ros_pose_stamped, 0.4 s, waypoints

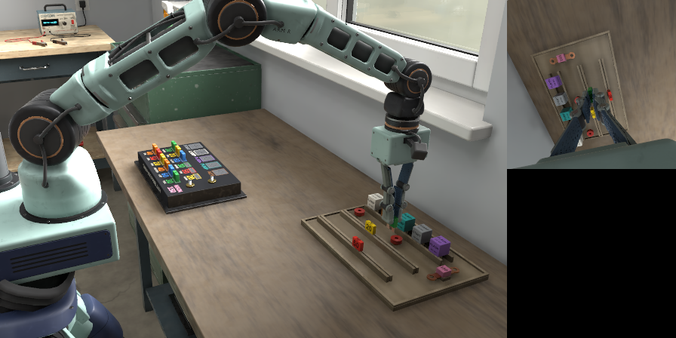R 639 -167 123, 1 -2 -100, -100 1 -1, 8. Base. Camera -14 -897 645, 38 83 -41, 91 -42 0
pose: {position: {x: 0.6394, y: -0.1672, z: 0.1232}, orientation: {x: 0.702, y: -0.712, z: 0.009, w: 0.005}}
gripper: {position: 0.0075}
base: {forward: 0.0000, left: 0.0000, turn_left: 0.000}

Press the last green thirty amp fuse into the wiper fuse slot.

pose: {position: {x: 0.5771, y: -0.0282, z: 0.1259}, orientation: {x: 0.702, y: -0.712, z: 0.005, w: 0.007}}
gripper: {position: 0.0000}
base: {forward: 0.0000, left: -0.0001, turn_left: 0.000}
